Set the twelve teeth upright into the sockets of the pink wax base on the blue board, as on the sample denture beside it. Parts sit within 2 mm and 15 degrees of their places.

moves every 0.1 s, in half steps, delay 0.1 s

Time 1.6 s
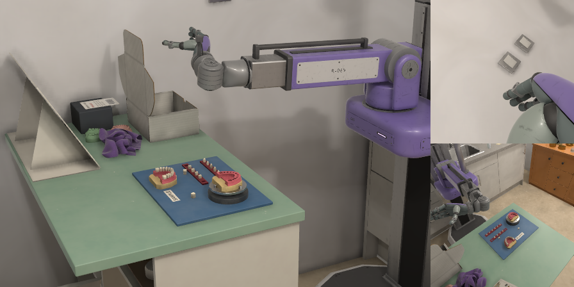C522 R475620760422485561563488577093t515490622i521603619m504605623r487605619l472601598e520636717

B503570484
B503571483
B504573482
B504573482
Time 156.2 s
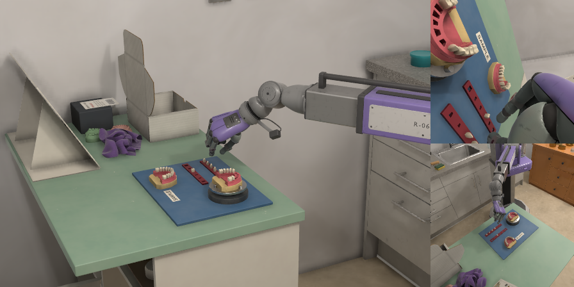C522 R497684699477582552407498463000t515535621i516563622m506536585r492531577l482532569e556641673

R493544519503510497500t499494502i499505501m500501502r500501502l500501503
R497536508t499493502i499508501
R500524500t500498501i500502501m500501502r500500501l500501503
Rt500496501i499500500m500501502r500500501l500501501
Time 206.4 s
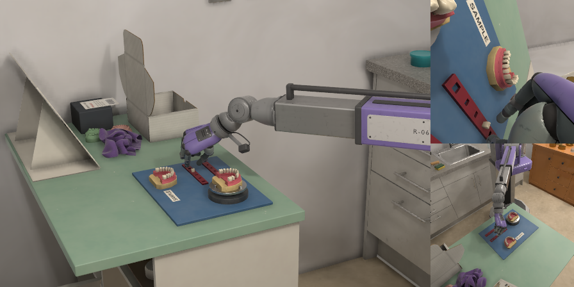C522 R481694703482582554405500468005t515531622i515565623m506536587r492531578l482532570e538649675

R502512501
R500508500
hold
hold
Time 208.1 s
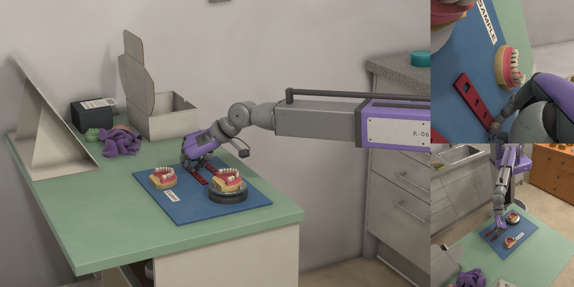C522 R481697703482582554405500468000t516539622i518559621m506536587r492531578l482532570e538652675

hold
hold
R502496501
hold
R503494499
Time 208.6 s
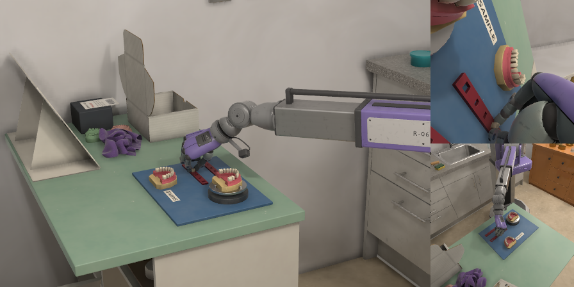C522 R481697703482582554405500468000t515539623i518559621m506537587r492531578l482532570e538652675

R501494498
hold
R500496500
R502494501
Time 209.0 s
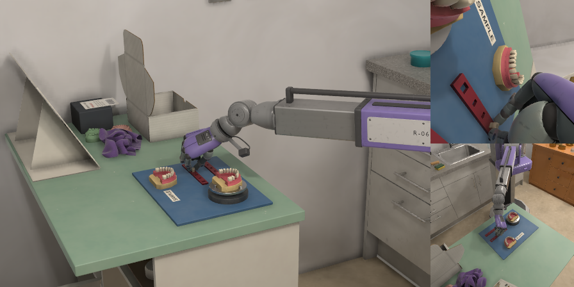C522 R481696702482582554405500468000t515539623i518559621m506537587r492531578l482532570e538651675

R503494499
R503494499
R500492500
R500488500
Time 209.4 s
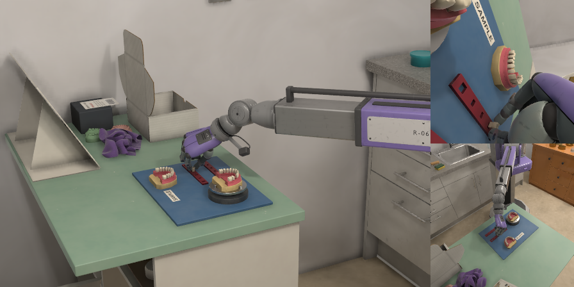C522 R481695702482582554405500468000t515539623i518559621m506537587r492531578l482532570e538650675

R502486501
R503486499
hold
hold
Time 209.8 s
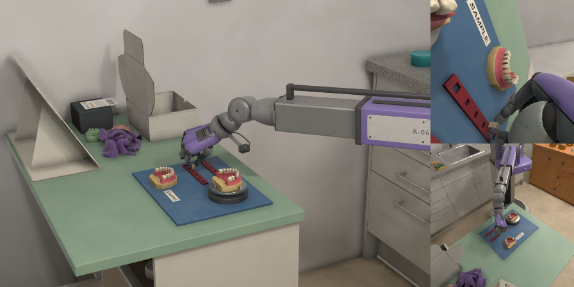C522 R481693702482582554405500468000t515539623i518559621m506537587r492531578l482532570e538649675

hold
R502484501
R503472499500502500500
R505460493500508500500
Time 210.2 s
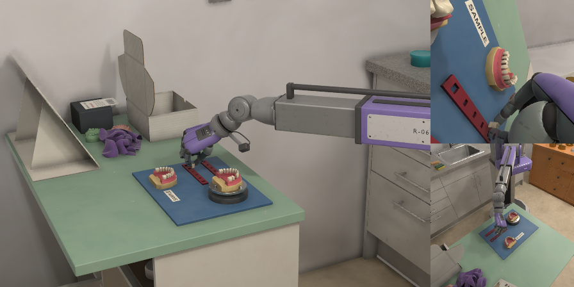C522 R481692702482582554405500468000t515539623i518559621m506537587r492531578l482532570e538648675

R508456488500514500500
R514458479498522499500
R519464470496528499500
R522472461496532499500
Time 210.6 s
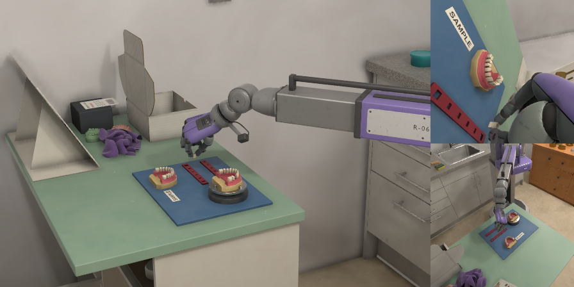C522 R483684700487582555403500477000t515539623i518559621m506537587r492531578l482532570e538641671

R528476457499536497500
R529480453499538497500
R532484450498540499500
R532486450498540499500
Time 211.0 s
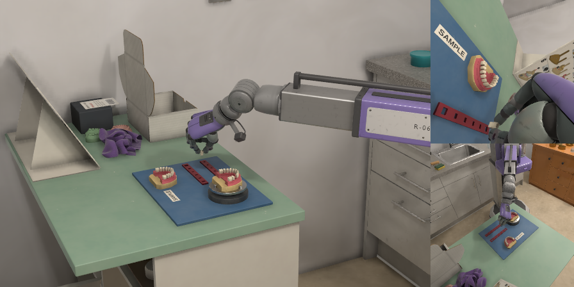C522 R489679692502584555400501502000t515539623i518559621m506537587r492531578l482532570e539636658

R533488448496540499500
R533492448496540499500
R535494449496538499500
R535496449496538499500
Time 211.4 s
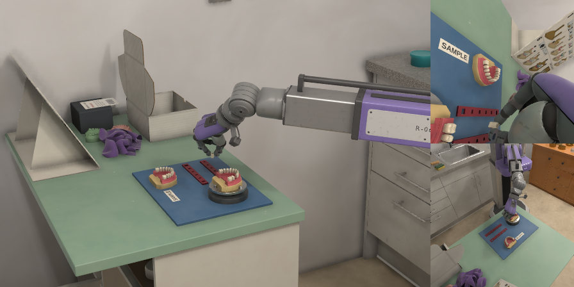C522 R497677680519585549406502533000t515539623i518559621m506537587r492531578l482532570e539634641

R534496450496540499500
R532500452496540499500
R528502455496538501500
R526504460496534501500
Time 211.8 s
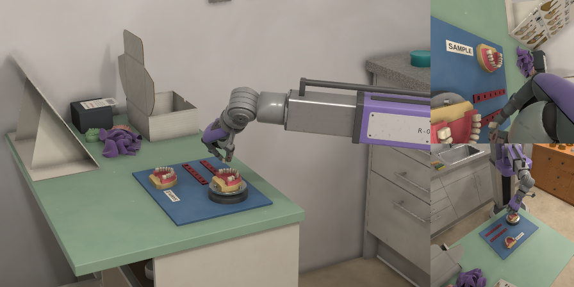C522 R503677671530586542416503555000t515539623i518559621m506537587r492531578l482532570e538633633

R522504467496530499500
R517506476498526499500
R512508483498522499500
R510514491498514499500
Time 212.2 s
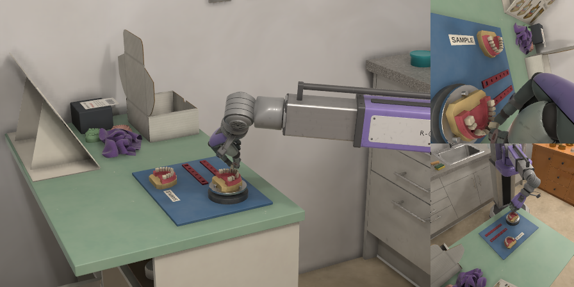C522 R508678663537587532430503572000t515539623i518559621m506537587r492531578l482532570e536633626

R504518495498506499500
R503512499
hold
hold
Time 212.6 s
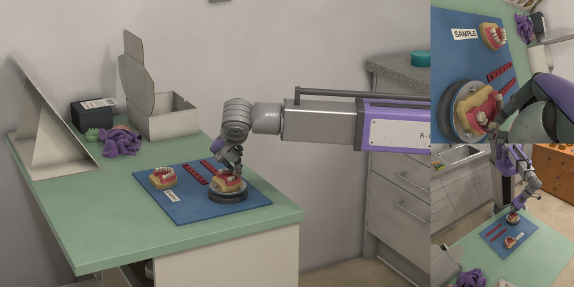C522 R509681662540587529435504576000t515539623i518559621m506537587r492531578l482532570e535636625

R499502502
R499506502
R502506501
R502506501
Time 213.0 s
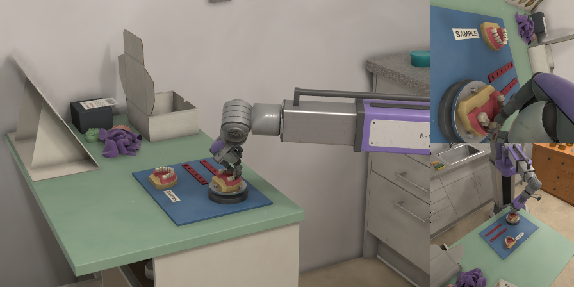C522 R509682662540587529435504576000t515539623i518559621m506537587r492531578l482532570e534636625

R502506501
R502504501
R502504501
R502504501
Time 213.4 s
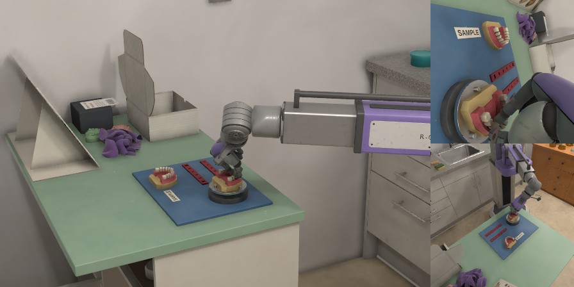C522 R509683662540587529435504576000t515539623i518559621m506537587r492531578l482532570e534637625

hold
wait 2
R502500501
hold
hold
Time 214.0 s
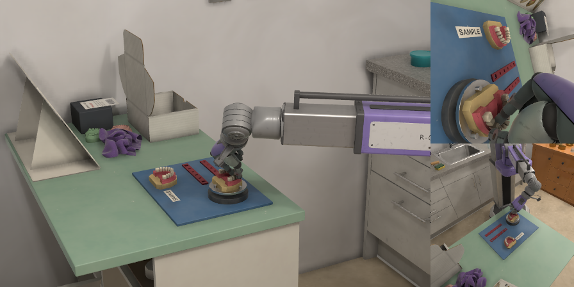C522 R509684662540587529435504576000t515539623i518559621m506537587r492531578l482532570e535638625

R500500500
hold
hold
R502498501
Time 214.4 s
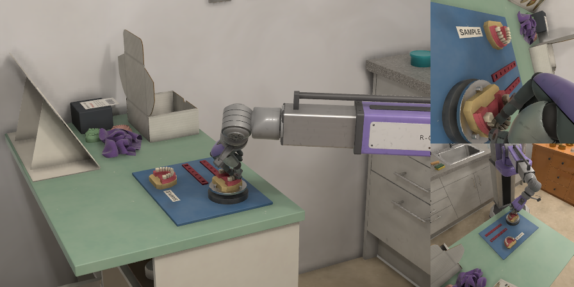C522 R509684662540587529435504576000t515539623i518559621m506537587r492531578l482532570e534638625

hold
hold
Rt499496500i499502500
Rt500496500
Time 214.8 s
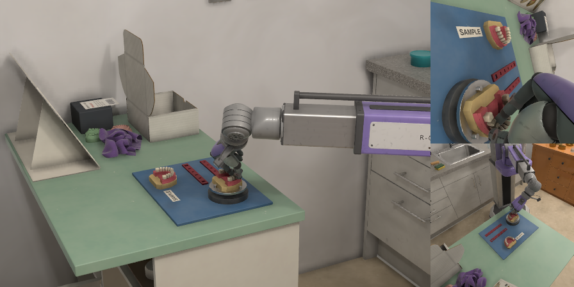C522 R509684662540587529435504576000t515539623i518559621m506537587r492531578l482532570e534638625

hold
Rt499495500i500502500
Ri501504501
Rt499496500
